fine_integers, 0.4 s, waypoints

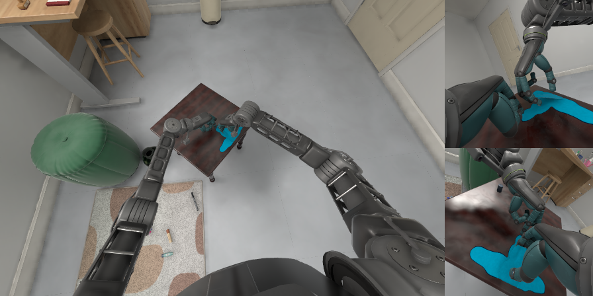R 541 -136 482, -15 -10 -98, 80 57 -18, 38, tips 15 20 124, 24 73 125, 6 74 125, -10 40 66. L 594 -78 479, -5 -55 -83, -42 77 -48, 0, tips 21 -44 81, 17 -48 124, 6 -44 75, -10 -40 67. Base. Head -15 69. Camera 214 -15 1160, 35 -9 -93, -26 -97 0
54071,-13564,48234,-13989,-26994,2472,3833,1491,2019,12389,2403,7338,12543,645,7367,12495,-1006,4043,6606,59415,-7794,47934,5934,-27954,8231,0,2086,-4407,8055,1721,-4766,12449,601,-4385,7455,-1020,-3983,6669,0,0,0,-2631,11999

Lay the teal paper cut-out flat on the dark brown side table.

53978,-13460,48142,-14018,-27083,2048,3906,1502,1946,12391,2401,7375,12541,642,7408,12492,-1004,4043,6616,59602,-7991,47831,5958,-27985,8221,0,2121,-4450,8021,1678,-4772,12475,600,-4385,7445,-1022,-3983,6659,-9,3,-3,-2639,11999
